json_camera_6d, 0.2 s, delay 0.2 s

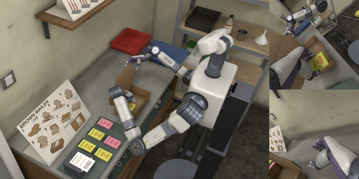R -29 -149 1892, -44 87 -21, -88 -36 31, 48, tips 15 15 124, 21 78 126, 4 79 125, -13 79 121, -28 81 109. L -47 99 1658, -5 72 69, -48 59 -65, 51, tips 16 -16 124, 21 -82 125, 4 -82 125, -13 -82 122, -27 -77 109. Base. Camera 1346, 5 -72 -69
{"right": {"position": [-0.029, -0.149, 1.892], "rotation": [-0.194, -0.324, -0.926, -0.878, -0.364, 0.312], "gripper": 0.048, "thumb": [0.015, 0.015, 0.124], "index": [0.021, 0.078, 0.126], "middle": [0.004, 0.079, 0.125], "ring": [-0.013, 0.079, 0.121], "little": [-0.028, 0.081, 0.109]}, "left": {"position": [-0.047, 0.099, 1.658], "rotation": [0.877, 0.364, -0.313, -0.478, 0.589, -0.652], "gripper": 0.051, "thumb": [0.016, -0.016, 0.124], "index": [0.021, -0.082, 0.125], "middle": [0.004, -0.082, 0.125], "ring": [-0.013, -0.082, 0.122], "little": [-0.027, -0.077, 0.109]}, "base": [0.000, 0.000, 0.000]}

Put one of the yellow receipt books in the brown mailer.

{"right": {"position": [-0.029, -0.149, 1.892], "rotation": [-0.194, -0.325, -0.926, -0.878, -0.364, 0.311], "gripper": 0.049, "thumb": [0.015, 0.016, 0.124], "index": [0.021, 0.079, 0.126], "middle": [0.004, 0.078, 0.125], "ring": [-0.013, 0.079, 0.121], "little": [-0.028, 0.081, 0.109]}, "left": {"position": [-0.009, 0.034, 1.730], "rotation": [0.877, 0.366, -0.311, -0.478, 0.591, -0.650], "gripper": 0.036, "thumb": [0.016, -0.037, 0.120], "index": [0.021, -0.069, 0.124], "middle": [0.005, -0.074, 0.124], "ring": [-0.013, -0.080, 0.122], "little": [-0.027, -0.078, 0.109]}, "base": [0.000, 0.000, 0.000]}
